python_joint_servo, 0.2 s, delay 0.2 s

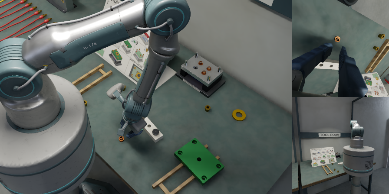R joints 34 65 132 109 17 -145, 293 -90 79, 0 34 -94, 0 94 34, 24. Torso joints 438. Base. Camera -133 -642 1156, 43 44 -79, 71 -70 0
arm.servo_j([0.586, 1.126, 2.310, 1.901, 0.301, -2.532])
arm.gripper.move(0.024)
torso.move(0.438)
base.move(0.000, 0.000, 0.000)

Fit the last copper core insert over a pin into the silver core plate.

arm.servo_j([0.586, 1.129, 2.299, 1.870, 0.298, -2.501])
base.move(-0.018, 0.021, 0.000)
